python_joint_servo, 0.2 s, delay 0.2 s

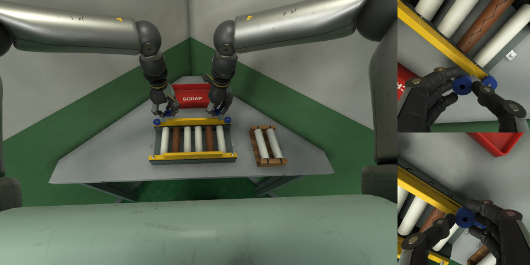R joints 110 19 -120 97 -64 16 -143, 538 -95 128, 0 0 -100, 64 -77 0, 26, tips 0 -21 145, 23 13 145, 0 23 147, -23 14 146. L joints 107 24 -116 98 -69 13 109, 538 120 128, 0 0 -100, -59 80 0, 25, tips 0 20 145, 23 -15 146, 0 -22 147, -23 -15 146. Torso joints 780. Base. Head -2 59. Camera 123 -2 641, 51 -2 -86, -3 -100 0
right.servo_j([1.919, 0.327, -2.098, 1.691, -1.125, 0.275, -2.493])
right.gripper.move(0.026)
right.move_thumb(0.000, -0.021, 0.145)
right.move_index(0.023, 0.013, 0.145)
right.move_middle(0.000, 0.023, 0.147)
right.move_ring(-0.023, 0.014, 0.146)
left.servo_j([1.874, 0.413, -2.030, 1.707, -1.199, 0.226, 1.911])
left.gripper.move(0.025)
left.move_thumb(0.000, 0.020, 0.145)
left.move_index(0.023, -0.015, 0.146)
left.move_middle(0.000, -0.022, 0.147)
left.move_ring(-0.023, -0.015, 0.146)
torso.move(0.780)
base.move(0.000, 0.000, 0.000)
head.move(-0.034, 1.027)

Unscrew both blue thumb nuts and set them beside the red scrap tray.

right.servo_j([1.801, 0.184, -2.117, 1.342, -1.123, 0.319, -2.380])
right.gripper.move(0.011)
right.move_thumb(0.000, -0.015, 0.143)
right.move_index(0.023, 0.014, 0.145)
right.move_middle(0.000, 0.011, 0.143)
right.move_ring(-0.023, 0.015, 0.145)
left.servo_j([1.807, 0.245, -2.118, 1.377, -1.124, 0.314, 1.537])
left.gripper.move(0.011)
left.move_thumb(0.000, 0.015, 0.144)
left.move_index(0.023, -0.016, 0.146)
left.move_middle(0.000, -0.013, 0.145)
left.move_ring(-0.023, -0.016, 0.146)
head.move(-0.036, 1.026)
